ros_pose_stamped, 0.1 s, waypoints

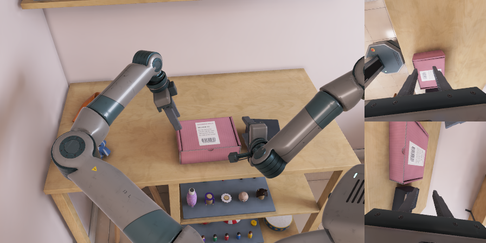R 601 43 966, 90 -4 -43, 43 1 90, 50. L 651 277 976, 0 -31 -95, 100 1 0, 50. Base. Camera -142 328 1768, 70 -6 -71, -10 -99 -1
right_pose: {position: {x: 0.6008, y: 0.0427, z: 0.9660}, orientation: {x: 0.603, y: 0.591, z: 0.366, w: 0.391}}
right_gripper: {position: 0.0503}
left_pose: {position: {x: 0.6512, y: 0.2771, z: 0.9760}, orientation: {x: 0.696, y: 0.701, z: -0.109, w: 0.110}}
left_gripper: {position: 0.0500}
base: {forward: 0.0000, left: 0.0000, turn_left: 0.000}

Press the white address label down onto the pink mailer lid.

finished: true
